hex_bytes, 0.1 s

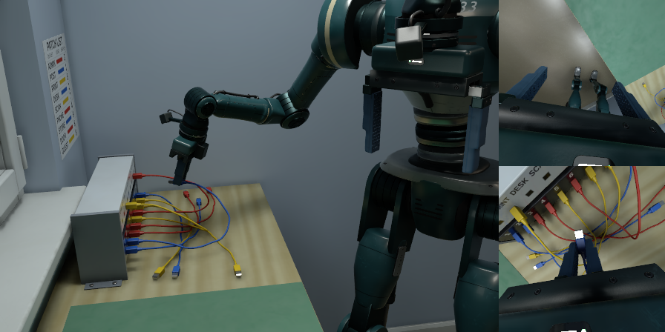R -192 451 1213, -32 94 10, 29 0 96, 14. L 191 188 573, 0 100 0, -73 0 68, 110. Base. Camera 615, -1 33 94, 100 4 0

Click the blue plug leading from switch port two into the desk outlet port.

8A178A84184F7FC719FFF800800800800800800000800800800
